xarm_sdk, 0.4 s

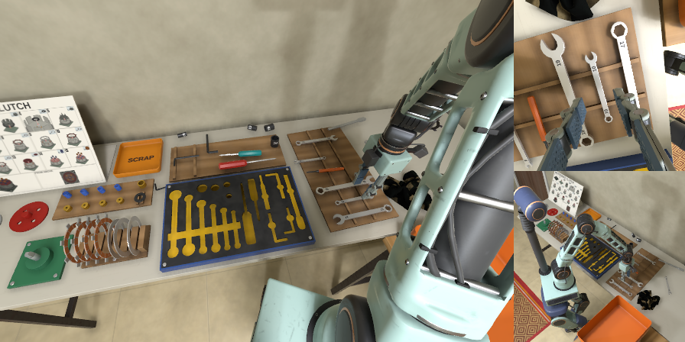R 456 -45 96, 0 0 -100, -87 -50 0, 44. Base. Camera -9 157 680, 58 18 -80, 30 -96 0
arm.set_servo_cartesian([455.8, -45.0, 96.0, 179.9, -0.1, -59.9])
arm.set_gripper_position(271)
base.move(0.0, 0.0, 0.0)

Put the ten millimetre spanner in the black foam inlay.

arm.set_servo_cartesian([455.9, -44.9, 81.4, 179.9, 0.1, -59.9])
arm.set_gripper_position(136)
